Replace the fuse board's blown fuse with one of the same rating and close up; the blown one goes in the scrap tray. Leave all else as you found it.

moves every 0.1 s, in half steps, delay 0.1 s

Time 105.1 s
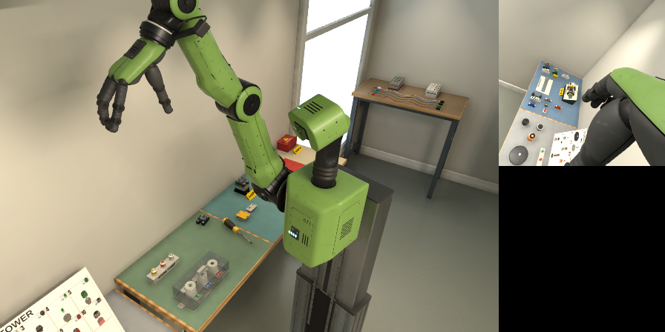C532 R451579416499600500425500433096t515488623i521606624m504606625r487607622e497589464

B500500420
B500500419
B500500418
B500500419
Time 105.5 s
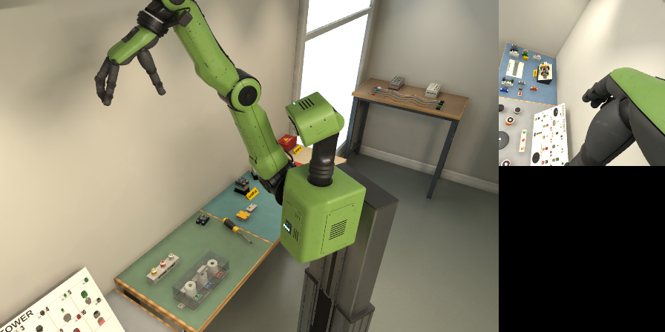C532 R442579445500600501412500453096t515488623i521606624m504606625r487607622e498589480

B500500421
B500500423
B500500426
B500500431
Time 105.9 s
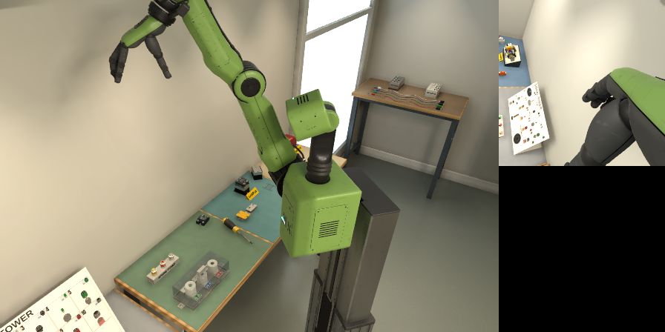C532 R439579475500600501403500476096t515488623i521606624m504606625r487607622e502589496

B500500437
B500500442
B500500449
B500500457
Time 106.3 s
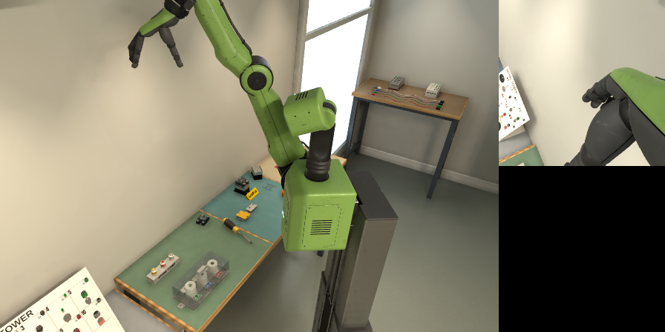C532 R443579500500600501400500495096t515488623i521606624m504606625r487607622e509589507

B500500465
R499500496 B500500473
B500500482
B500500492
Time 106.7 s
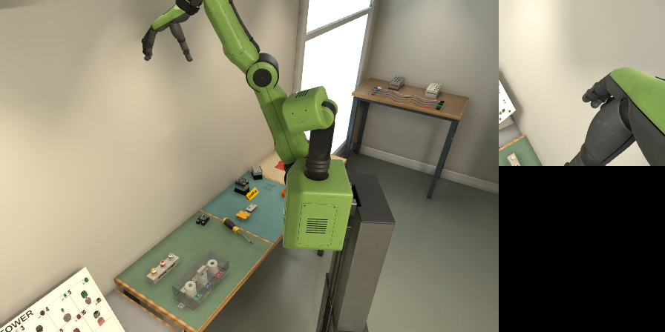C532 R447579513500600501400500507096t515488623i521606624m504606625r487607622e513589513

hold
hold
hold
hold
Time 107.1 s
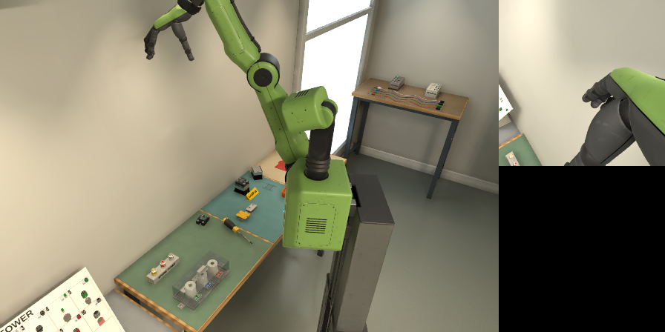C532 R448579514500600501400500508096t515488623i521606624m504606625r487607622e514589514

R500500500
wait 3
Rr500498500
Ri501500500m501500500r500475500
Ri502500500m502500500r501445484
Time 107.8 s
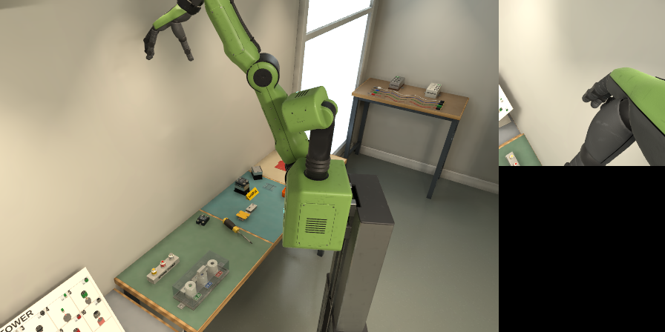C532 R448579514500600501400500508096t515488623i521606624m504606625r487606622e514589514

Ri502500500r502442458
Rr502464447
Rr501490466
Rr501499486
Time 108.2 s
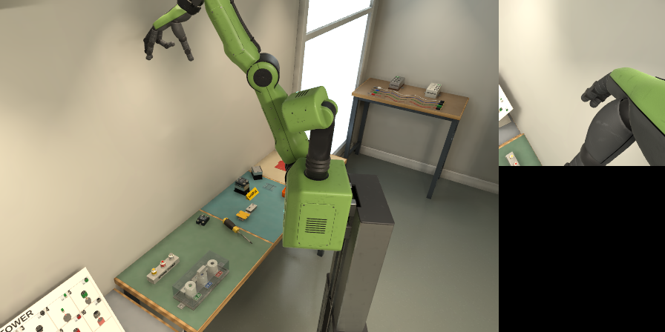C532 R448579514500600501400500508096t515488623i523605624m506606625r489541582e514589514

Rr501500495
R497502500t500505501i500492501m500495500
R483506500499500501500t500512501i500485501m500488500
R466514499499502501500t500512501i501486500m500488500
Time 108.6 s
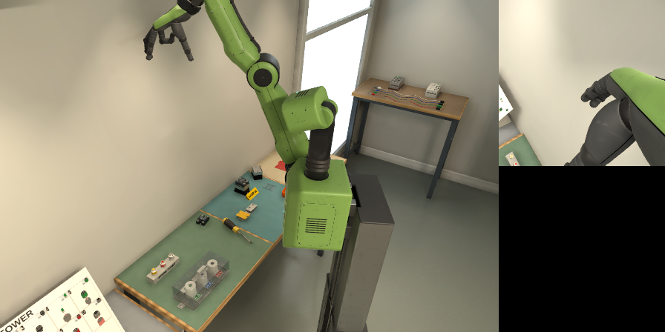C532 R447579514500600501400500508096t515489623i523603625m506605625r490541566e514589514

R449530502497504500500t500513500i501489500m500488500
R438540505496504499500t500512500i500488500m500488500e446530505
R431548506497504497500t500513500i500487500m500488500e416554508
R423562507496504496500t500512500i500488500m501488500
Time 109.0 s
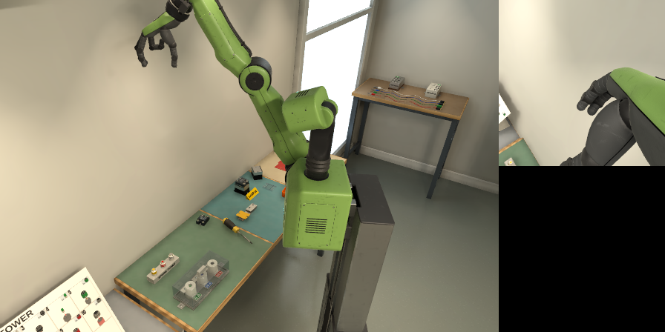C532 R438584514500600499401500510066t515506624i524585625m506589625r490541566e506594514

R422572506494506494500t500511500i500488500m501488500
R426576504494506494500t500510500i500495500m500488500
R432578504496506496500t500509500i500495500m500495500
R435580505494506497500t500503500i500497500m500495500
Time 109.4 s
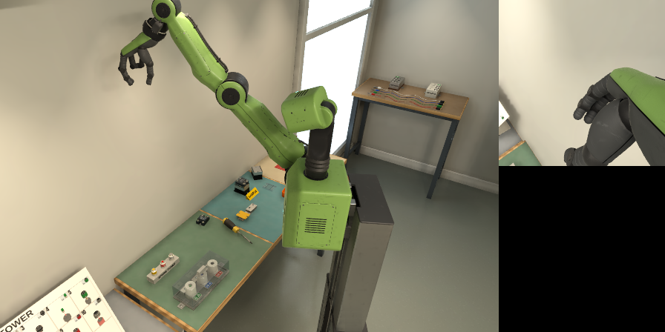C532 R421599515504600495401505514037t515520624i524570625m507573625r490541566e490606516

R435582505496506499500t500503500
R436586506494506500500t500507499i499496499m500495499
R443588505494508503500t502523493i498488497m499489496r500500497
R448590503494508508500t501508498i500496499m500496499r500500499
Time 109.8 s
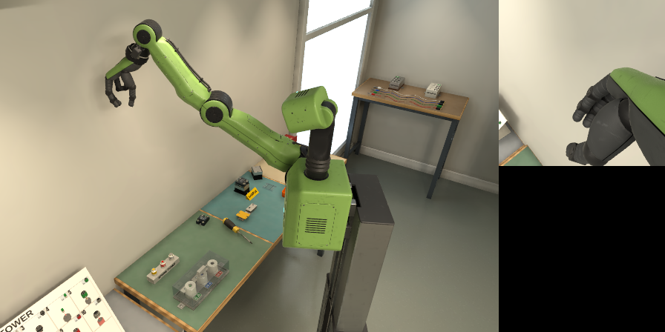C532 R407617516505599491402507518026t515526624i524567625m507568625r490541566e478622517

R456588503496508513500t499493501i501504501m500503501r500500501
R467586504494508517500t499487504
R483582503495506521500
R496576501497506523500
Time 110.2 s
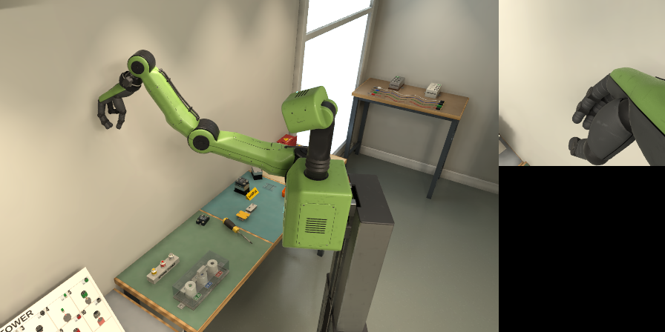C532 R397637517495599487403499524022t515529624i524566625m506566625r490541566e467647518

R510576499495506521500
R523580498495506521500
R534586498495506518500
R542592498495504515500
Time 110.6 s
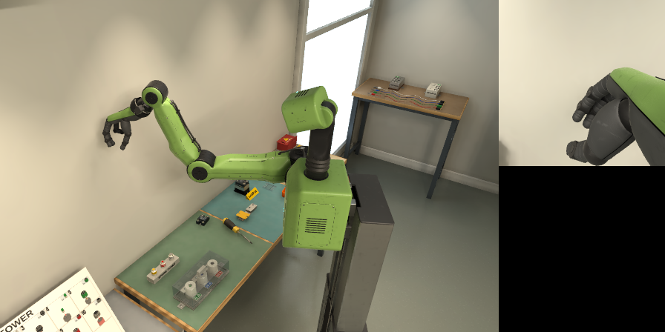C532 R398654517478596484406483529026t515526625i524567625m506567625r490541566e466676518

R547594497496504513500
R548592495494504508500
R550592497494504503500
R551594495494504503500
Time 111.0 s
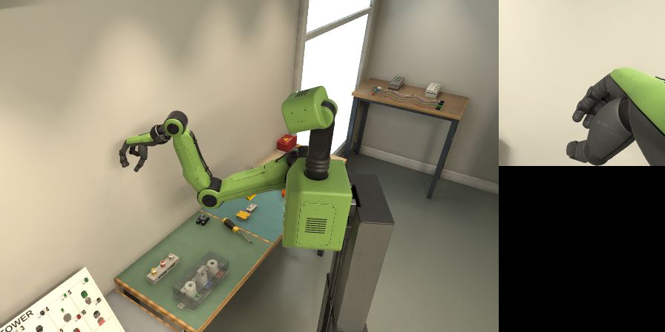C532 R407675517468593482409475533026t515526625i524567625m506567625r490541566e474703518

R548592495493504501500
R548592495494504500500
R550592497494504500500
R550594497493506501500
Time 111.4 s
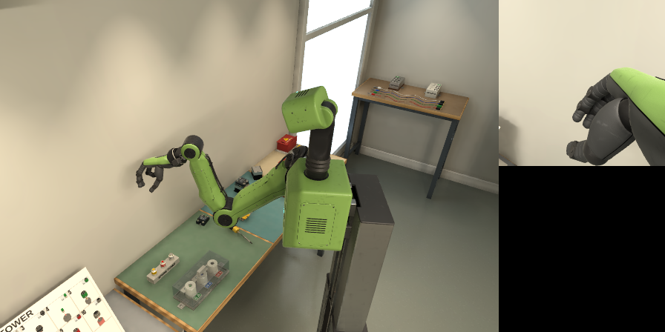C532 R418695516465591479411475538026t515526625i524567625m506567625r490541566e487724517

R551594495493506501500
R551592495493506501500
R551592495493506501500
R551592495493506501500
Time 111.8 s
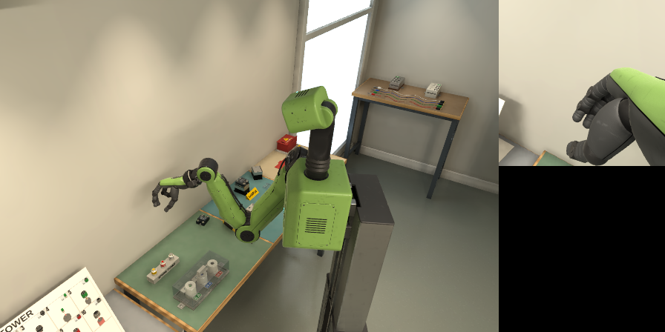C532 R429716515463590476413476543026t515526625i524567625m506567625r490541566e508740516

R552592497492506500500
R552590497492506497500
R552590497492506494500
R552590494492506491500
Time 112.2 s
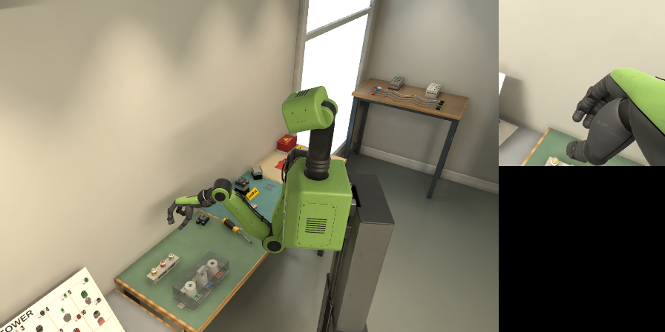C532 R440735514462588472415479548026t515526625i524567625m506567625r490541566e533750515

R552590494492506489500
R554590495493506487500
R552586497493506487500
R551582495493506487500
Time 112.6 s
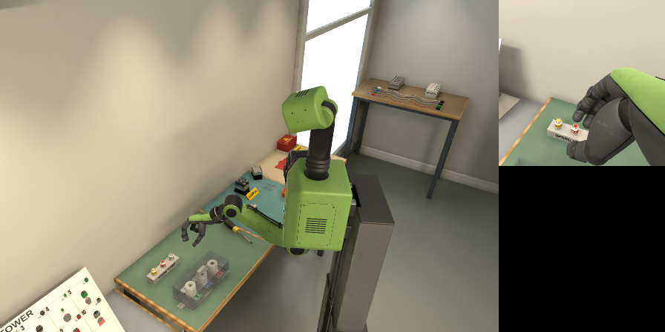C532 R452755513467589468416488553026t515526625i524567625m506567625r490541566e554751513

R544566497495504489500
R533548496494504491500
R518526499497502494500
R506510500
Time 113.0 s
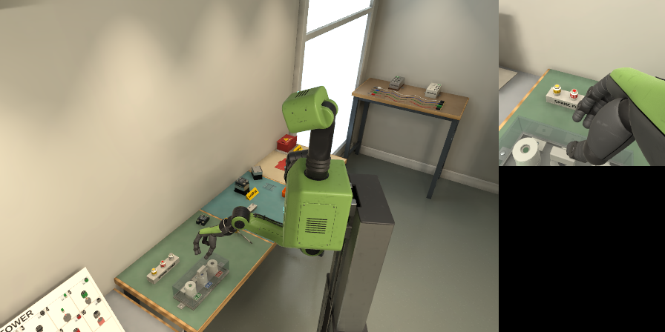C532 R462770512473590465417498556026t515526625i524567625m506567625r490541566e566750512

hold
R500500500
hold
R499508499
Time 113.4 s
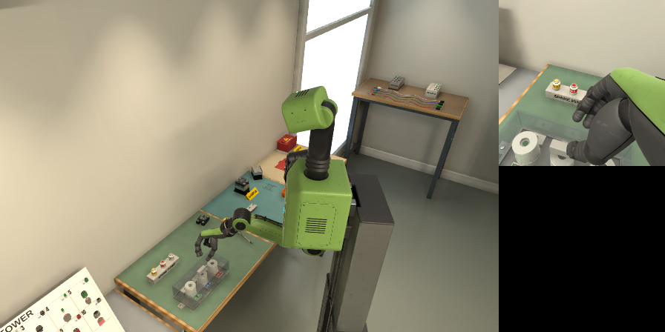C532 R463771512474590465418499557026t515526625i524567625m506567625r490541566e567750512

R496522496
R493534493499498499500
R492542489500496497500
R492540489
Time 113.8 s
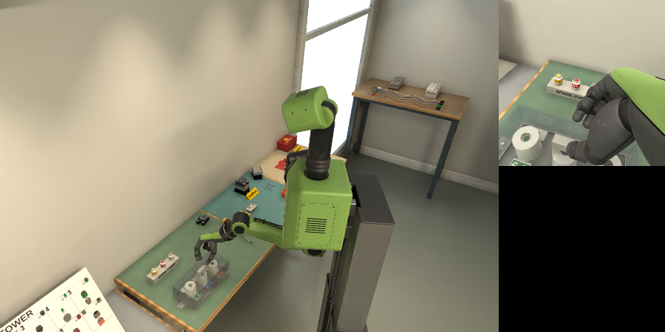C532 R462777511475590464417499556026t515526625i524567625m506567625r490541566e567750511

R492532491
R493526493
R496522493499500501500
R497516494
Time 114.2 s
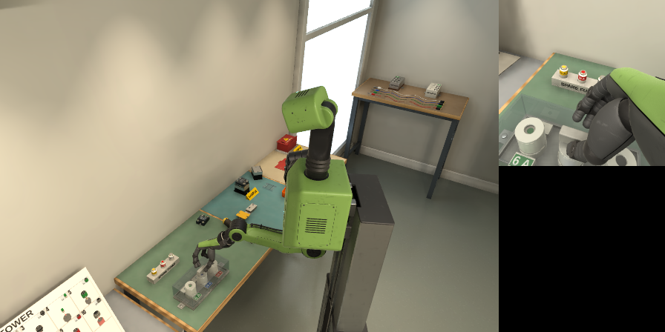C532 R460784509476590464416500555026t515526625i524567625m506567625r490541566e566750509

hold
hold
Rt500502500
Rt500506500i500495500m500496500
Rt500506500
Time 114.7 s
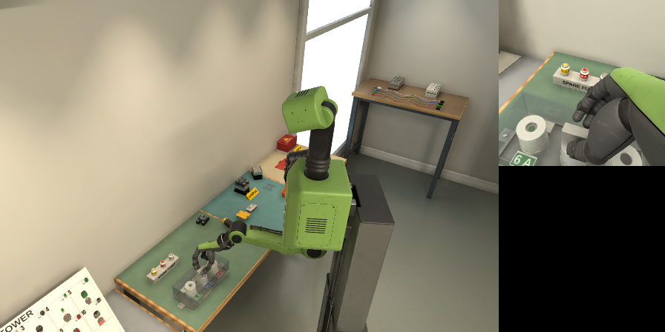C532 R460785508476590463416500555025t515527625i524567625m506567625r490541566e566750508

Rt500506500i500495500m500496500
Rt500505500i500495500m500496500
Rt500500499i500495500m500496500
Rt500500499i500495500m500496500
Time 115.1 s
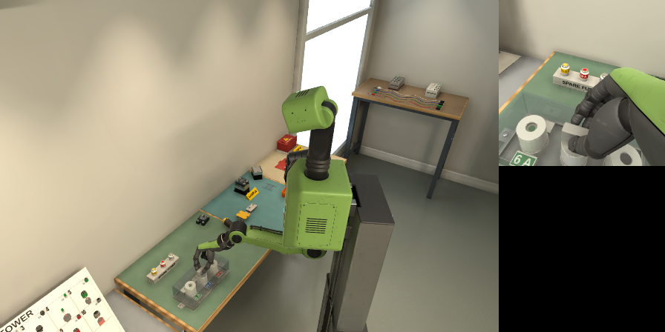C532 R460785508476590463416500555013t515533625i524560626m506561625r490541566e566750508

Ri500500499m500496500
Ri500500499m500495500
Rt500502500i499497500m500500499
Rt502520493i498488497m499492496r500500498
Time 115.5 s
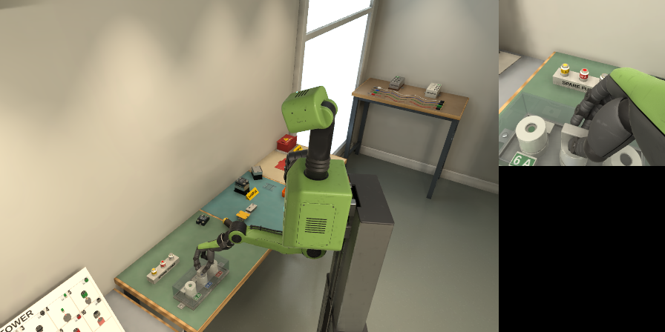C532 R460785509476590463416500555012t515531624i524559625m506558626r490541566e566750508

Rt504536483i496481492m499484491r500500497
Rt506543475i495477488m499479488
Rt506542476r500500497
Rt506542476i495476489r500500497
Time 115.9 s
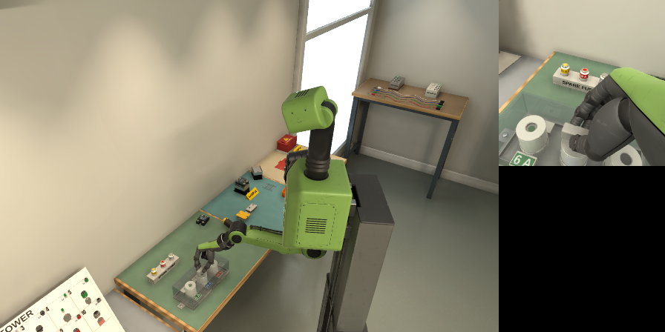C532 R460785508476590463416500555008t515534624i524557625m506557624r490541563e566750508

hold
Rr500500497
hold
R500496497r500501497
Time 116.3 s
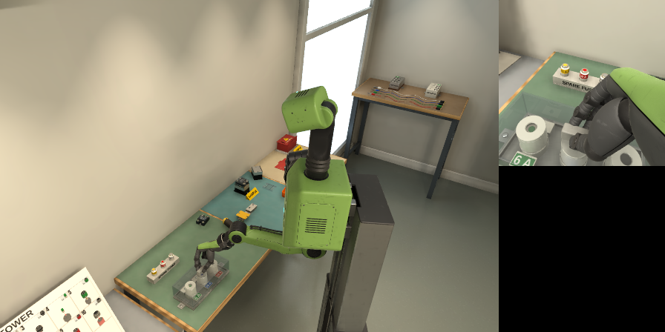C532 R460785508476590463416500555008t515534624i525556626m505557624r490541559e566750508

R501488499
R500478500
R500470500i494476487r499501499
R501466499
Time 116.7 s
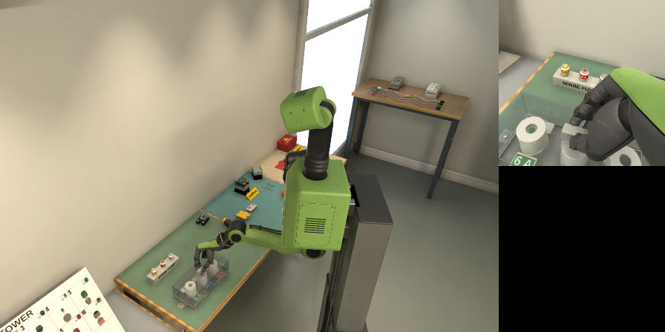C532 R460783508476590463416500555008t515534624i525556626m505557625r490542557e566750508

R501476499
R499484499
R499492499
hold
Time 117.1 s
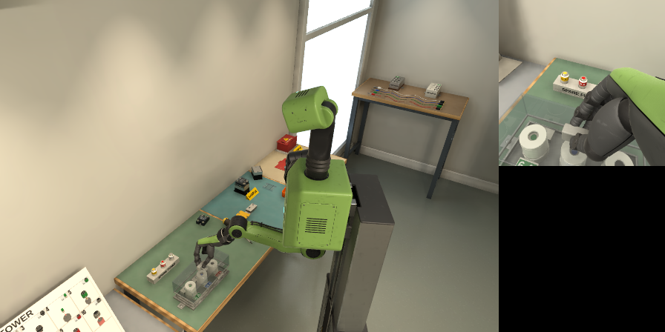C532 R460779508476590463416500555008t515534624i524556625m505557625r489543557e565750508

hold
hold
R500496500
R497484500t505537481i496479490m500484491r500501499
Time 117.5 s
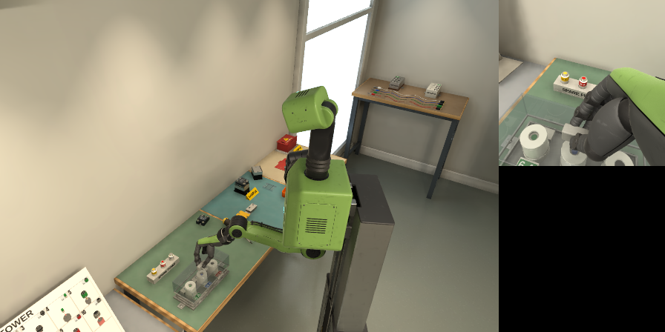C532 R460778508476590463416500555008t515534624i524556625m505557625r489543557e565750508

R497466500t504531486i496482492m501487493
R501444504t504527489i498484493m502489494
R501430513503502500500t503524491i500485494m503491496
R501446544503510500500t502522492i500486494m500492496
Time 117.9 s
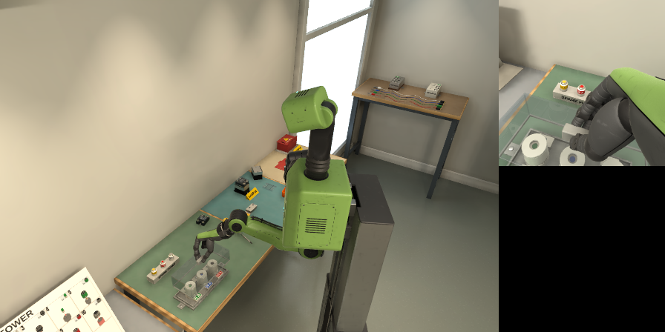C532 R460769509476590463416500555008t514534624i523557626m506557625r489543556e563750509

R500472572504518501500t502520493i498488495m500492497
R501490591503524503500t502519493
R504498596501526504500i498490496
R503500598501526504500t503518494m499492496
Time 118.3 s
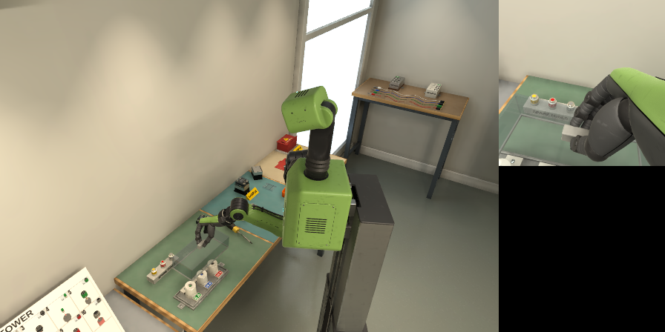C532 R460764525470590470425497566009t513533624i523556625m507558625r489543556e562750525

R501498596503526503500
R501498599503528503500t504517494
R501500596503526503500i497491496
R501506585501522501500
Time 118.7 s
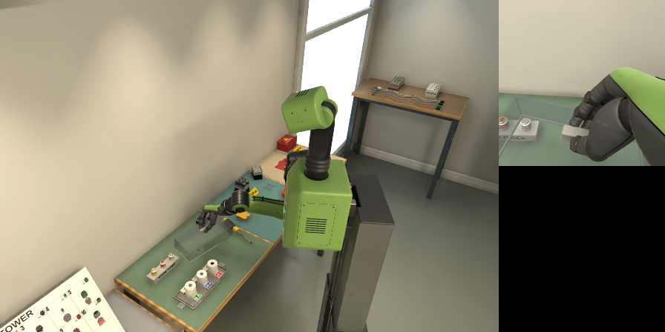C532 R460764546462590478440494580009t514533624i524556625m506558625r489543556e565742548

R500512569501518501500m500493497
R501522544501510499500
R501526521
R500516506
